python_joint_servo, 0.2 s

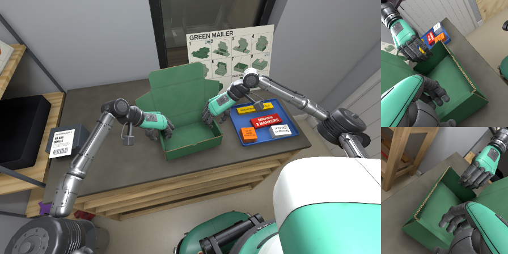R joints 77 41 -61 94 98 -76 -40, 511 -80 91, 0 -1 -100, 6 100 -1, 34, tips 16 25 124, 25 73 125, 4 74 124, -12 74 121, -27 74 109. L joints 96 49 -86 85 120 -73 -63, 528 153 93, 0 0 -100, 7 100 1, 32, tips 15 -25 124, 22 -72 125, 5 -73 125, -12 -73 121, -27 -74 110. Torso joints 219. Base. Camera 174 176 679, 51 -21 -84, -38 -93 1
right.servo_j([1.342, 0.721, -1.062, 1.637, 1.702, -1.332, -0.699])
right.gripper.move(0.034)
right.move_thumb(0.016, 0.025, 0.124)
right.move_index(0.025, 0.073, 0.125)
right.move_middle(0.004, 0.074, 0.124)
right.move_ring(-0.012, 0.074, 0.121)
right.move_little(-0.027, 0.074, 0.109)
left.servo_j([1.683, 0.861, -1.504, 1.489, 2.098, -1.275, -1.093])
left.gripper.move(0.032)
left.move_thumb(0.015, -0.025, 0.124)
left.move_index(0.022, -0.072, 0.125)
left.move_middle(0.005, -0.073, 0.125)
left.move_ring(-0.012, -0.073, 0.121)
left.move_little(-0.027, -0.074, 0.110)
torso.move(0.219)
base.move(0.000, 0.000, 0.000)

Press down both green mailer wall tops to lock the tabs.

right.servo_j([1.341, 0.748, -1.040, 1.633, 1.729, -1.354, -0.727])
right.gripper.move(0.043)
right.move_thumb(0.015, 0.018, 0.125)
right.move_index(0.022, 0.076, 0.125)
right.move_middle(0.004, 0.076, 0.125)
right.move_ring(-0.012, 0.078, 0.121)
right.move_little(-0.028, 0.078, 0.109)
left.servo_j([1.681, 0.875, -1.488, 1.459, 2.110, -1.309, -1.123])
left.gripper.move(0.042)
left.move_thumb(0.015, -0.019, 0.124)
left.move_index(0.021, -0.075, 0.125)
left.move_middle(0.005, -0.075, 0.126)
left.move_ring(-0.012, -0.076, 0.121)
left.move_little(-0.027, -0.078, 0.110)
